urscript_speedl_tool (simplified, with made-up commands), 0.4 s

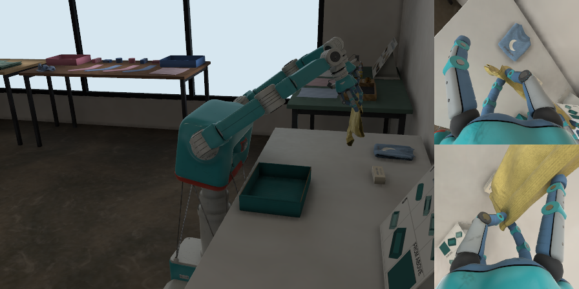R 534 489 1675, 48 86 -15, 83 -50 -24, 2, tips 0 -8 122, 85 0 118, 0 7 122, -85 0 117. L 612 489 1957, 48 87 -14, 83 -50 -24, 0, tips 0 5 123, 75 0 122, 0 -8 123, -75 0 122. Base. Camera 781, -1 35 94, 100 4 0

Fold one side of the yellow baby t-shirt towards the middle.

right: speedl(in_tool([0.000, -0.003, 0.003, 0.00, 0.00, 0.00]), a=5)
right: rq_move(255)
right: set_thumb([0.000, 0.000, 0.000])
right: set_index([0.000, 0.000, 0.000])
right: set_middle([0.000, 0.000, 0.000])
right: set_ring([0.000, 0.000, 0.000])
left: speedl(in_tool([0.001, -0.003, 0.004, 0.00, 0.00, 0.00]), a=5)
left: rq_move(254)
left: set_thumb([0.000, 0.000, 0.000])
left: set_index([0.000, 0.000, 0.000])
left: set_middle([0.000, 0.000, 0.000])
left: set_ring([0.000, 0.000, 0.000])
set_base([0.000, 0.000, 0.000])
